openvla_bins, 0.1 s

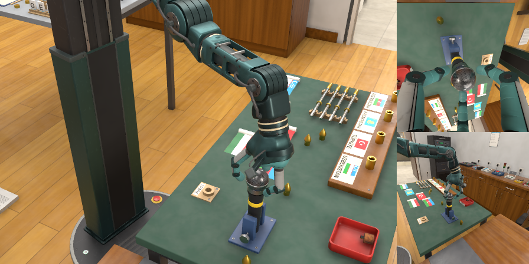R 135 103 1045, -13 64 76, -45 -72 53, 61, tips 0 -38 152, 34 19 153, -34 19 152. Camera 870, -1 -81 -58

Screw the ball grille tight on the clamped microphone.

128 128 128 128 129 128 98 128 130 128 126 127 128 129 127 128
